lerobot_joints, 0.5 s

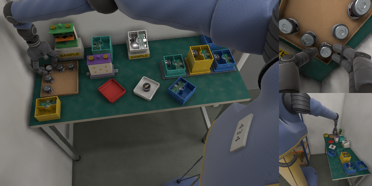R joints 74 27 -97 34 -69 3 43, 977 -456 39, 1 -1 -100, 56 83 0, 39, tips 0 -32 176, 15 30 178, -15 29 177. Torso joints 891. Base. Camera 286 126 980, 15 -50 -85, -96 -27 -1
{"j1.pos": 73.8, "j2.pos": 27.1, "j3.pos": -96.9, "j4.pos": 33.8, "j5.pos": -69.3, "j6.pos": 2.9, "j7.pos": 42.6, "grip.pos": 26, "thumb_x.pos": 0.0, "thumb_y.pos": -31.8, "thumb_z.pos": 176.2, "index_x.pos": 15.2, "index_y.pos": 29.8, "index_z.pos": 177.6, "middle_x.pos": -15.2, "middle_y.pos": 29.5, "middle_z.pos": 177.3, "t1.pos": 890.9, "forward.pos": 0.0, "left.pos": 0.0, "turn_left.pos": 0.0}

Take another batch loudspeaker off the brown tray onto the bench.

{"j1.pos": 73.6, "j2.pos": 27.0, "j3.pos": -96.9, "j4.pos": 33.5, "j5.pos": -69.2, "j6.pos": 3.0, "j7.pos": 42.5, "grip.pos": 22, "thumb_x.pos": 0.0, "thumb_y.pos": -30.9, "thumb_z.pos": 176.2, "index_x.pos": 15.2, "index_y.pos": 28.8, "index_z.pos": 177.7, "middle_x.pos": -15.2, "middle_y.pos": 30.3, "middle_z.pos": 178.5, "t1.pos": 890.7, "forward.pos": 0.0, "left.pos": 0.0, "turn_left.pos": 0.0}
